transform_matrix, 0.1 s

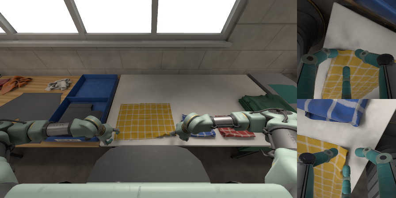R 359 -189 865, 20 8 -98, -94 31 -16, 42, tips 0 -29 146, 25 14 146, -25 15 146. L 351 235 864, 22 -10 -97, 61 79 6, 42, tips 0 29 146, 25 -14 147, -25 -15 147. Base. Head 0 49. Camera 103 0 1502, 66 0 -75, 0 -100 0
right matrix: -0.289 -0.937 0.196 0.359 -0.948 0.309 0.075 -0.189 -0.131 -0.164 -0.978 0.865; gripper: 0.042; thumb: 0.000 -0.029 0.146; index: 0.025 0.014 0.146; middle: -0.025 0.015 0.146
left matrix: -0.760 0.611 0.220 0.351 0.606 0.789 -0.097 0.235 -0.233 0.060 -0.971 0.864; gripper: 0.042; thumb: 0.000 0.029 0.146; index: 0.025 -0.014 0.147; middle: -0.025 -0.015 0.147
base: 0.000 0.000 0.000
head: 0.000 0.849

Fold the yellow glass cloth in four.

right matrix: -0.290 -0.937 0.194 0.364 -0.948 0.309 0.075 -0.187 -0.130 -0.162 -0.978 0.903; gripper: 0.041; index: 0.026 0.015 0.146
left matrix: -0.760 0.612 0.219 0.355 0.607 0.789 -0.096 0.231 -0.232 0.060 -0.971 0.904; thumb: 0.000 0.029 0.147; index: 0.026 -0.015 0.147; middle: -0.026 -0.015 0.147
